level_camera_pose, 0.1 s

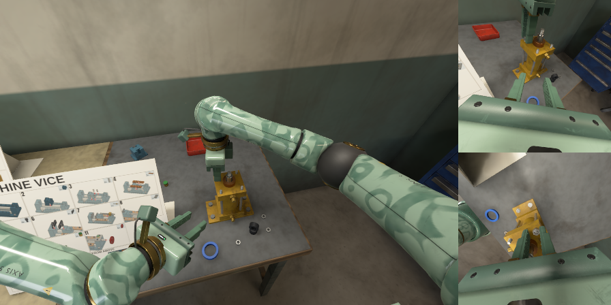R -35 452 383, 0 100 0, -2 0 100, 21. L -85 446 226, 46 49 74, 85 0 -53, 36. Base. Head -13 44. Camera 620, 0 69 72, 100 0 0
R491613346500600500498500600021 L479611307546549574585500447036 B500500500 E500500

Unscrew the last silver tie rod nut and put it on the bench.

R491613346500600500519500598021
